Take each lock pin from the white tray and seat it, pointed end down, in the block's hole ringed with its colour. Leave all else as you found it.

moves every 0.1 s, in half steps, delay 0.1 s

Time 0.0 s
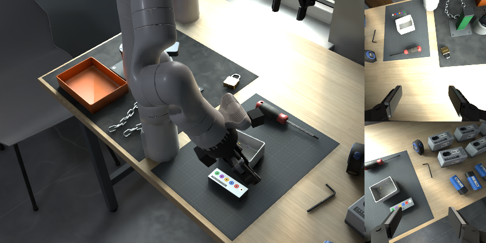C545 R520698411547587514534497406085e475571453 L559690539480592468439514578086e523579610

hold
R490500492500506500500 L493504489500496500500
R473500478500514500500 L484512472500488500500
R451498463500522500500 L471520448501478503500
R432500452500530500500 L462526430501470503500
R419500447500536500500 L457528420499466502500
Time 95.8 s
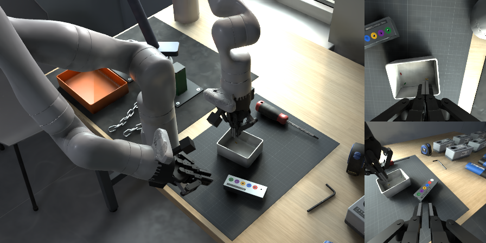C545 R497725426576562519522503403011e401607424 L519728469500600500428501569000e502623542

hold
hold
hold
hold
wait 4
L499508504498510499514
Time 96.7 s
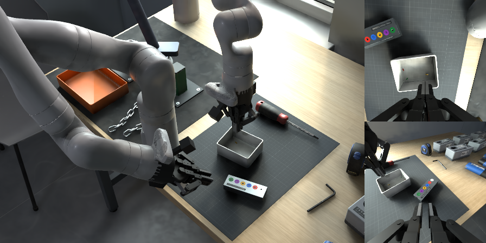C545 R497725426576562519522503403011e401607424 L519728469500600500428500570000e502624542

L498522506496520499500
L499540504498516499500
L501552503
L501548504
L499532502
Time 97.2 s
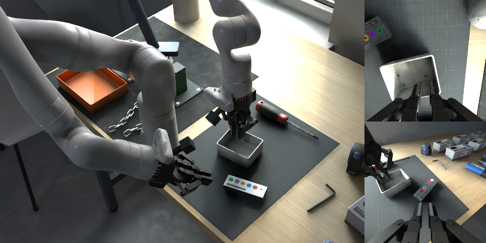C545 R497725426576562519522503403011e401607424 L519738471501600500436501576014e503626541

L499516497498500499500
L499516502
L500508500
hold
hold
hold
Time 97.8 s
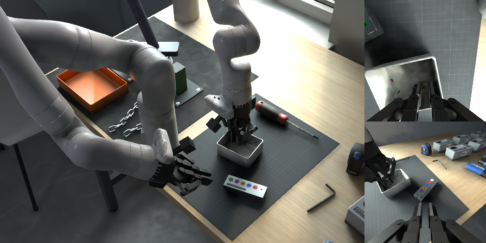C545 R497725426576562519522503403011e401607424 L519741471501600499436501576014e503627541

hold
hold
L499512502
L499518504502500501500
hold
hold
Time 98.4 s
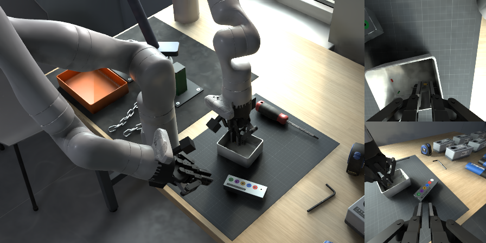C545 R497725426576562519522503403011e401607424 L519741471501600499436501576014e503627540

L498518506500500500494
hold
hold
hold
L501518504503500499497
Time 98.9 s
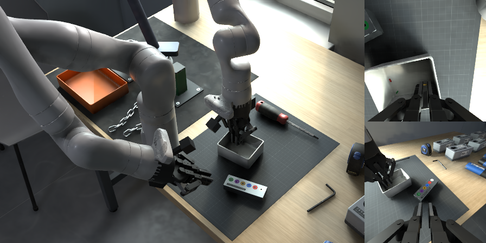C545 R497725426576562519522503403011e401607424 L519741471501600499436501576008e503626541

hold
hold
hold
hold
hold
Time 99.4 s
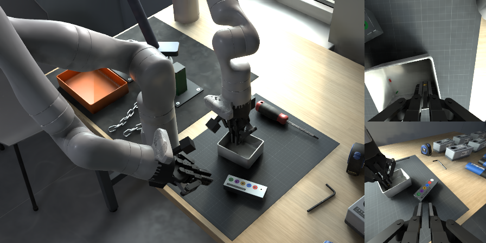C545 R497725426576562519522503403011e401607424 L519741471501600499436501576007e503627540

hold
L500500500500500500500
hold
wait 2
L500500500
hold
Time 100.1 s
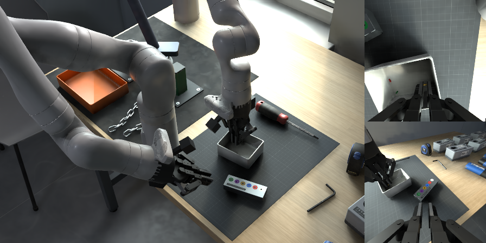C545 R497725426576562519522503403011e401607424 L519741471501600499436501576007e503627540

hold
hold
L500500500500500500506
hold
hold
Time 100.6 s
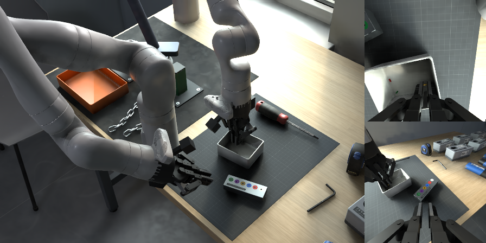C545 R497725426576562519522503403011e401607424 L519741471501600499436501576010e503627540

hold
hold
hold
L500500500500500500495
hold
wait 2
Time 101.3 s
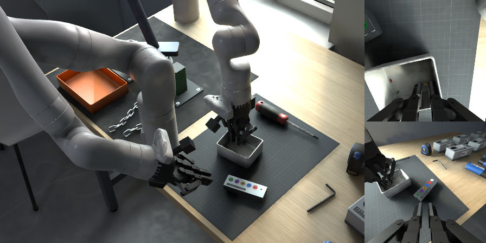C545 R497725426576562519522503403011e401607424 L519741471501600499436501576006e503627540

hold
hold
hold
L503498499501500503500
hold
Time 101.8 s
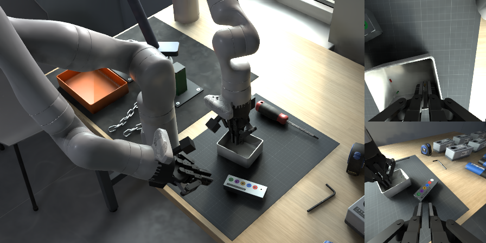C545 R497725426576562519522503403011e401607424 L519741471501600499436501577006e503627540

hold
hold
hold
hold
L495498496500500500505
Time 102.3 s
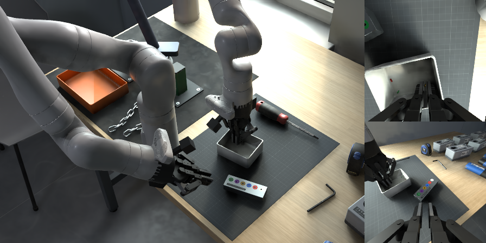C545 R497725426576562519522503403011e401607424 L519741471500600500436500576006e504627540

L492498493
L488500492
L490504492
hold
L498502499
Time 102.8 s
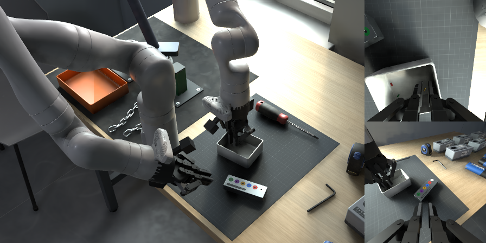C545 R497725426576562519522503403011e401607424 L517741469500600500436500576011e503629539

hold
hold
hold
hold
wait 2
L503488499500500500503
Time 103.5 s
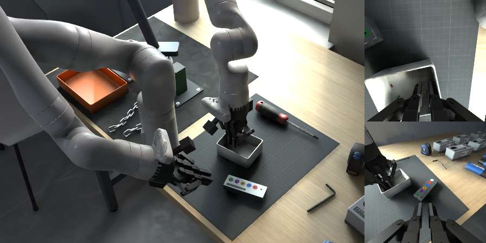C545 R497725426576562519522503403011e401607424 L517741469500600500436500576011e503629539

L503472497
L504448495
L502440494500498500500
L503458497500484500500
L502486501500468500500
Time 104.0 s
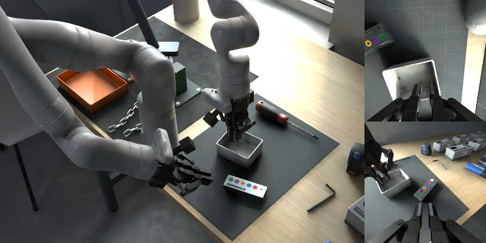C545 R497725426576562519522503403011e401607424 L517730468500600499434501575014e502625542

L501502503502450501500e471504492
L502498501499438502500e449506489
L503498499497432501500e444508490
L504498499500430500500e445514488
L502498501499430502500e444520485
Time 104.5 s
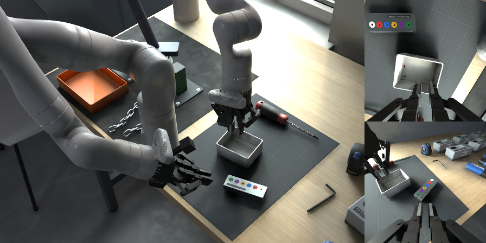C545 R497725426576562519522503403011e401607424 L518729468499600499405500530014e491627539

L502498501499432502500e446524486
L504498499500442500500e461520491
L500498500500458500500e479510495
L502500501500476500500
hold
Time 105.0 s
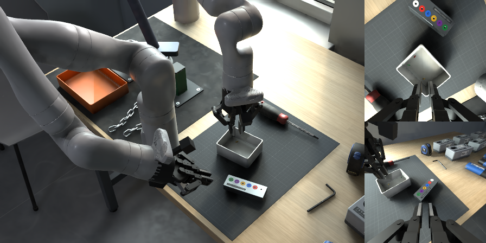C545 R497725426576562519522503403011e401607424 L519728468499600498403498477014e482631537

hold
hold
hold
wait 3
L499486516508502501500
L496476537518504502500
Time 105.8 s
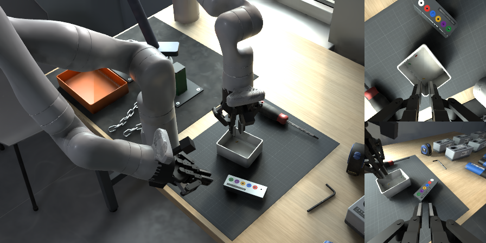C545 R497725426576562519522503403011e401607424 L518727470499600500403499477014e483631537

L495492553527506503500
L492518569536508506500
L488536578542508508500
L494538576540508507500
L493552559532508506500
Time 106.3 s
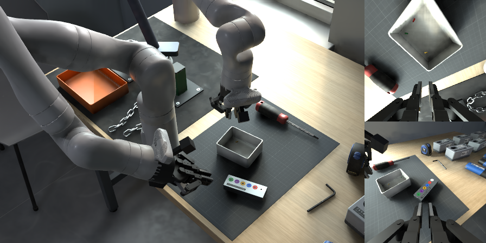C545 R497725426576562519522503403011e401607424 L517731487495595531401501483014e488641533

L495560540521506505500
L497542522
L500514506504500501500
hold
L499502502
